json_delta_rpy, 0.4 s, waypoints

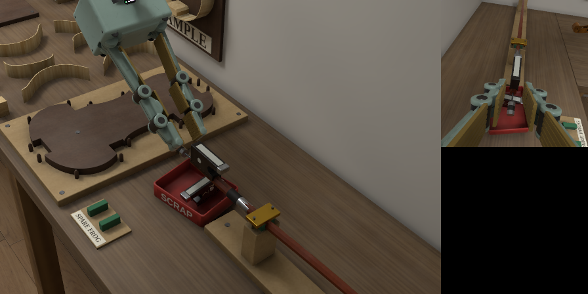R 954 -171 116, 0 -79 -61, -100 0 0, 30. Camera 548 -731 657, 50 58 -64, 78 -62 5

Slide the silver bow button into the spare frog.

{"arm": {"position": {"x": 1.1, "y": 23.6, "z": -19.4}, "rotation": {"roll": -17.8, "pitch": 0.0, "yaw": -0.1}}}
